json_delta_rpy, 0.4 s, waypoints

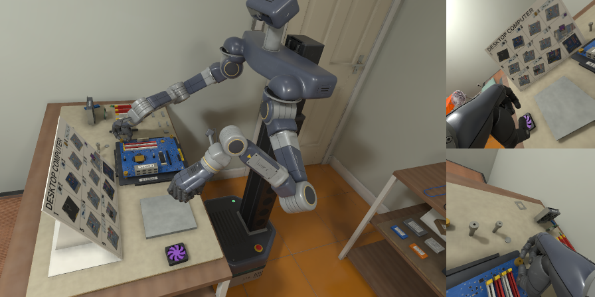R 577 -179 41, 1 0 -100, 63 -78 1, 2, tips 11 35 107, 19 59 108, 6 45 63, -10 43 56, -22 42 51. L 433 350 182, 0 0 -100, -100 1 0, 10, tips 18 -29 107, 17 -64 108, 6 -44 74, -10 -40 66, -22 -39 59. Base. Camera 617 903 797, -37 -73 -58, -92 36 14

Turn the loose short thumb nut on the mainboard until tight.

{"right": {"position": {"x": 1.1, "y": 1.6, "z": -0.8}, "rotation": {"roll": 0.3, "pitch": 0.4, "yaw": 0.0}, "grip": 0.11, "thumb": {"thumb_x": 2.0, "thumb_y": -5.8, "thumb_z": 0.0}, "index": {"index_x": -1.6, "index_y": 6.5, "index_z": 0.0}, "middle": {"middle_x": 0.0, "middle_y": -1.0, "middle_z": 3.0}, "ring": {"ring_x": 0.0, "ring_y": -1.0, "ring_z": 2.0}, "little": {"little_x": 0.0, "little_y": -1.0, "little_z": 1.0}}, "left": {"position": {"x": 0.4, "y": 0.2, "z": -0.3}, "thumb": {"thumb_x": -0.1, "thumb_y": 0.0, "thumb_z": 0.0}, "index": {"index_x": -0.2, "index_y": 0.3, "index_z": -0.1}, "middle": {"middle_x": 0.0, "middle_y": -0.1, "middle_z": 0.2}, "ring": {"ring_x": -0.1, "ring_y": 0.1, "ring_z": -0.3}, "little": {"little_x": 0.2, "little_y": 0.0, "little_z": -0.1}}}
